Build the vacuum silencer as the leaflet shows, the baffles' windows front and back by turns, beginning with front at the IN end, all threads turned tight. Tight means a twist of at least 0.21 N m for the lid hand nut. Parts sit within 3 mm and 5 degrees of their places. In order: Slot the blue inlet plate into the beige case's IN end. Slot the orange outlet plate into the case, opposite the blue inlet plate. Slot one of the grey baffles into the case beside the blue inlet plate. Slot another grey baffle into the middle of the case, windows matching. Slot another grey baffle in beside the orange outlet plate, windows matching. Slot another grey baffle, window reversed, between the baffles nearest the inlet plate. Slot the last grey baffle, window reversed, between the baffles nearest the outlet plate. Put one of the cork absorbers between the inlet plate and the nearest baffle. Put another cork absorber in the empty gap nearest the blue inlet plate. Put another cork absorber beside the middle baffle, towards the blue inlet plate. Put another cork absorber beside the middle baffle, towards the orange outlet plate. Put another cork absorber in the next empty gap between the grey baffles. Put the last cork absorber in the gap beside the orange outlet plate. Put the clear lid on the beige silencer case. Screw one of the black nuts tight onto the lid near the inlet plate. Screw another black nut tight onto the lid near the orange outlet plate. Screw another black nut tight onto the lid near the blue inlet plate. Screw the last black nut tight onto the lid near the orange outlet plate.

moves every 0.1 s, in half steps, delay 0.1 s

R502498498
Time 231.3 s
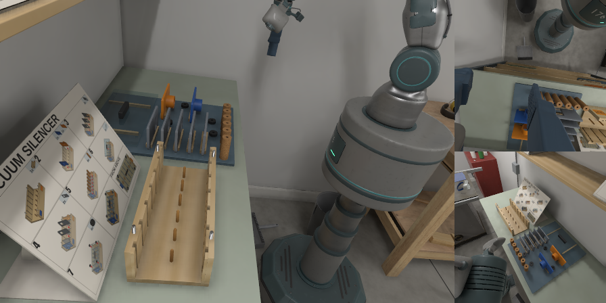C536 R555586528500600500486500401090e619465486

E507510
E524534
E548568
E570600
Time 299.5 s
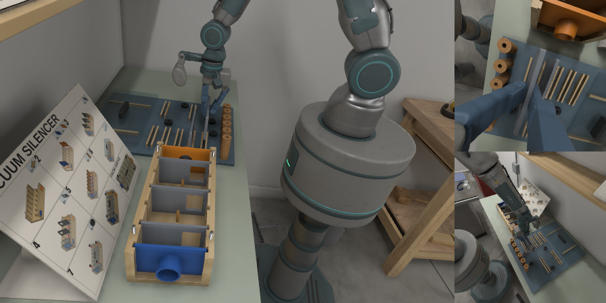C536 R501621469499600500400499500008e549477457

R494426424500466498500
R489458397500452498500
R486480379498444500500
R485494369498440500500
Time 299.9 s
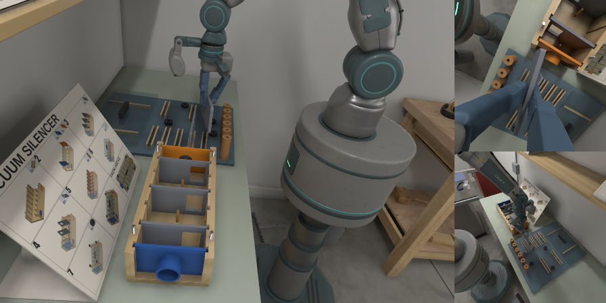C536 R500608452500600501404500473008e560470448

R487498368498440499500
R489500369497440501500
R489500369496440500500
R487498369497440500500
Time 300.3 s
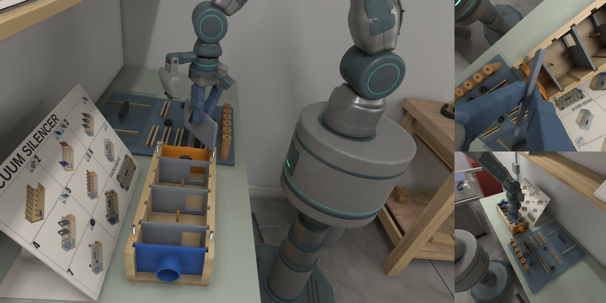C536 R497607426500600501424501435008e559471437

R487498369497440500500
R489498368497440500500
R488498371497440499500
R489500372497440499500
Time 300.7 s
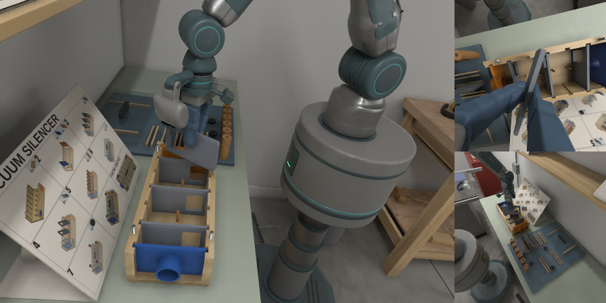C536 R493607399500600501457501410008e556474424

R490502377497442499500
R490508397498452501500
R493516422498464500500
R496522454498478500500
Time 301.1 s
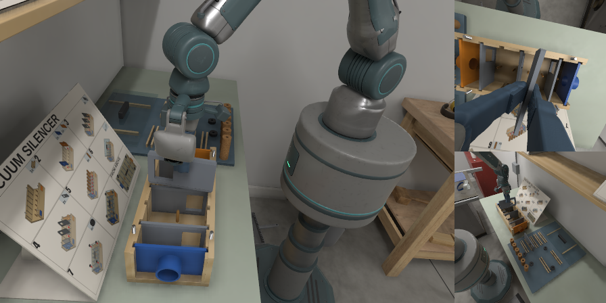C536 R491608376500600501493501400008e553480412

R499522480498490500500
R502518496
R504514502
R502510502
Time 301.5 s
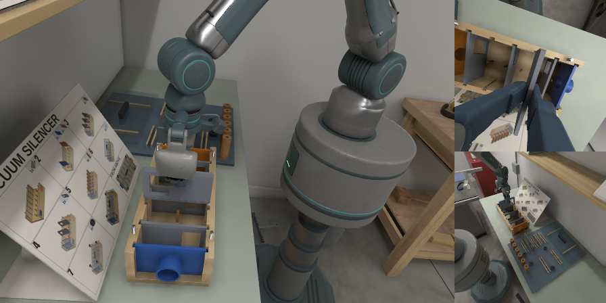C536 R490613371500600500501500400008e550483408

R502508502
hold
hold
hold
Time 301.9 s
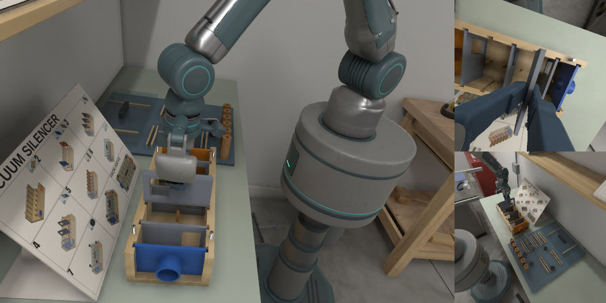C536 R490615371500600500500500400008e549484407

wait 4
R502496504
hold
hold
hold
R504504502
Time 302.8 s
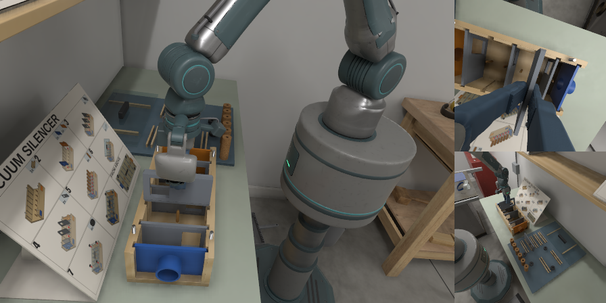C536 R490615372500600500500500400008e549484408

R506510504
hold
R504502502
R502504502
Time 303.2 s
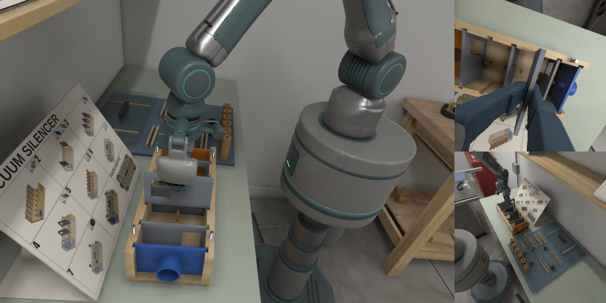C536 R491617372500600500500500400008e548485407

R502514502
R502528502
R502542502
R502554502
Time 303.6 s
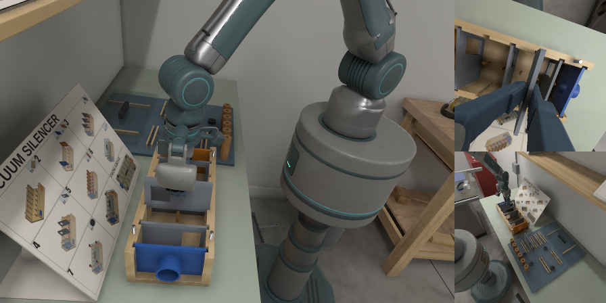C536 R491621372500600500500500400008e547487406

R502562502
R502564502
R502558500
R504542500
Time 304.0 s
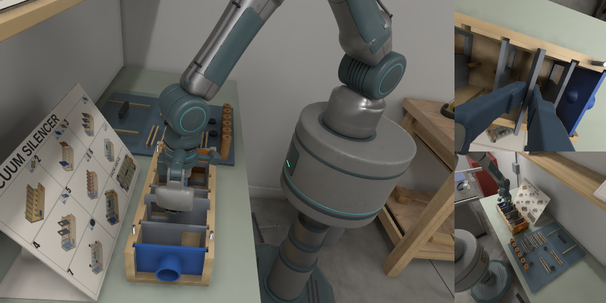C536 R490635372501600500500500400008e541494403

R504524502
R504508502
R502500502
hold
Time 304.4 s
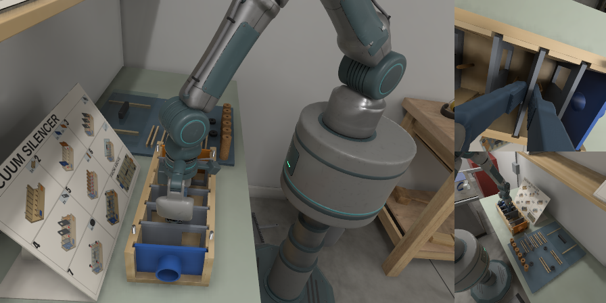C536 R491639372500600500500500400008e538497401

hold
R502500502498500500510
hold
hold
R502500502
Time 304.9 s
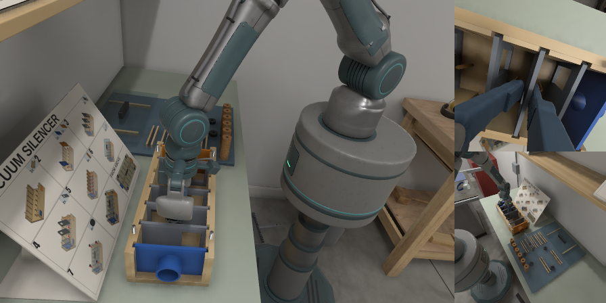C536 R491640372500600499500499400018e538497401

hold
hold
hold
R502482498
R502466494
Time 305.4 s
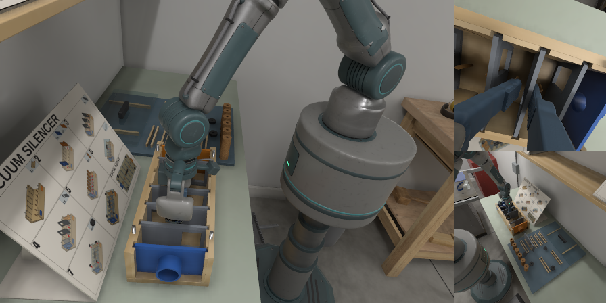C536 R491640372500600499500499400018e538498401

R502436496500500502500
R502414502
R502408520500508500500
R501424542500518500500
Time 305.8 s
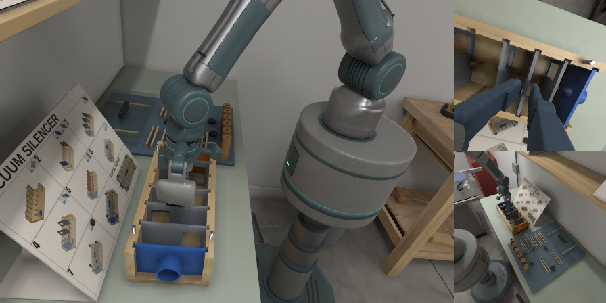C536 R491626371499600499500499400018e543491404

R500454576500534500500
R501478606500548498500
R500492627502558498500
R500496635502560500500
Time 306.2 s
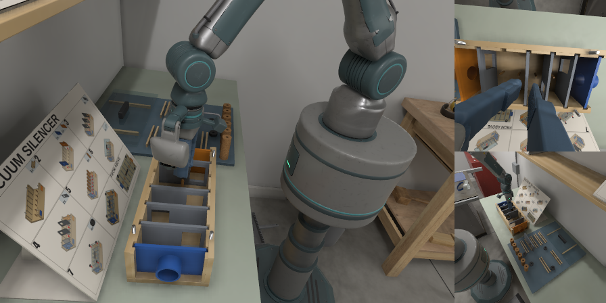C536 R490618388500600499473499404018e548482414

R501498637500562500500
R501498638500562500500
R500498640503562501500
R500498638503562500500
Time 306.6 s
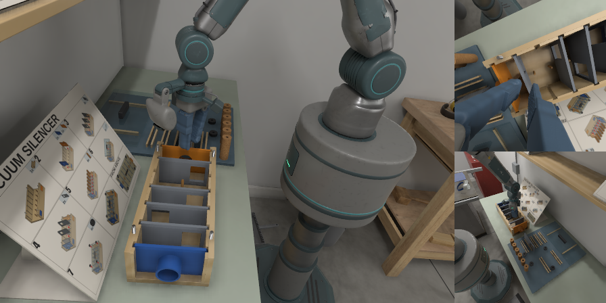C536 R490618416500600499434499425018e548478428

R500498639503564500500
R499498639503564500500
R501498639503562499500
R500498636502560501500
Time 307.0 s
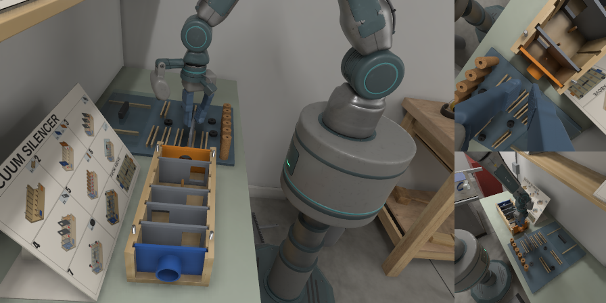C536 R490618444500600499408500462018e548477442

R500504621502554501500
R502512601502546500500
R500530567504530501500
R500544536504516500500
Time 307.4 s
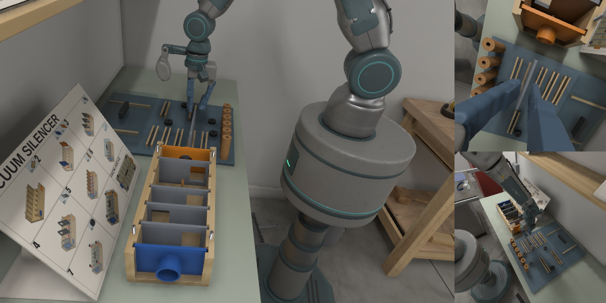C536 R490619468500600499400499497018e547478455

R500540512
R500522504502502500500
R502506500
hold
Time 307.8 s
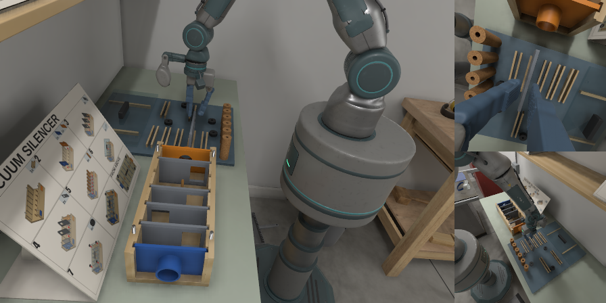C536 R490627471500600500400500502018e542483458

hold
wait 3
R502498498
R502498496
hold
